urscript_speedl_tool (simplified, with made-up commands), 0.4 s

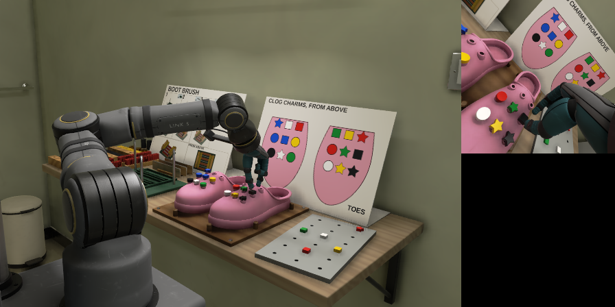R 69 317 976, 0 100 0, 68 0 73, 7, tips 14 25 104, 13 52 105, 6 38 53. Base. Camera 420, 1 24 97, 100 -3 0

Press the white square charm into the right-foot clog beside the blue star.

speedl(in_tool([-0.191, 0.059, 0.040, 0.01, 0.01, -0.14]), a=5)
rq_move(215)
set_thumb([-0.001, -0.003, 0.001])
set_index([0.000, 0.005, 0.001])
set_middle([-0.001, -0.002, 0.013])
set_base([0.000, 0.000, 0.000])
